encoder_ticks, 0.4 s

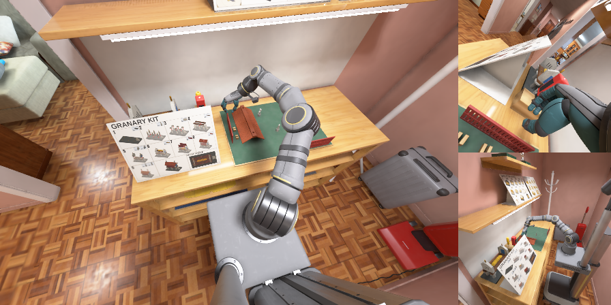R joints 43 63 58 61 -6 69 -83, 581 -15 169, 2 10 -100, 23 97 10, 17, tips 13 25 104, 18 54 105, 4 56 105. Torso joints 578. Base. Head -15 58. Camera 7 140 716, 51 -14 -85, -26 -97 0
2539,2762,2703,2739,1975,2836,1100,17,13,25,104,18,54,105,4,56,105,578,0,0,2048,1878,2707

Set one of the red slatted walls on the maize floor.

2492,2868,2685,2651,1949,2887,985,19,13,23,104,18,56,105,4,56,104,578,0,0,2048,1878,2707
